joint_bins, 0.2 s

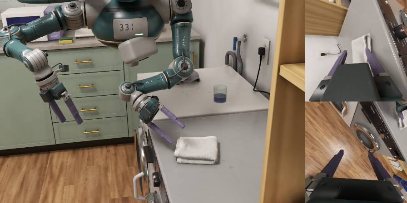R joints 52 69 -63 107 -87 76 -104, 293 -232 138, -5 34 -94, 70 68 20, 80. L joints 32 1 -82 78 -21 -115 39, 348 115 77, 59 64 -49, -13 -52 -84, 60. Torso joints 667. Camera 1396 -93 661, -91 12 -40, 14 99 -4

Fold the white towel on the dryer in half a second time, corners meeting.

128 128 128 128 128 128 128 254 125 126 161 153 123 128 103 194 128
